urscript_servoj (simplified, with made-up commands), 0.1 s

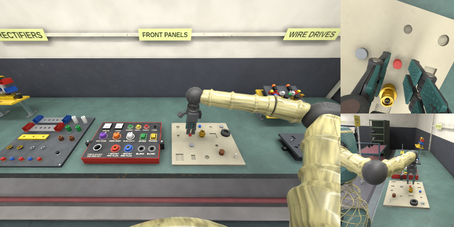R joints 91 57 86 115 -91 -87 -20, 661 -256 874, 0 0 -100, 98 -22 0, 35. Torso joints 577. Base. Head -12 38. Camera 123 -19 1441, 77 -16 -61, -21 -98 0
servoj([1.5812, 1.0023, 1.5039, 2.0048, -1.5820, -1.5169, -0.3510])
rq_move(176)
set_torso([0.577])
set_base([0.000, 0.000, 0.0000])
set_head([-0.2089, 0.6681])

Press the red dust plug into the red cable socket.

servoj([1.5720, 1.0050, 1.4978, 2.0034, -1.5960, -1.5090, -0.3538])
set_torso([0.578])
set_base([0.000, 0.000, -0.0001])
set_head([-0.2076, 0.6676])
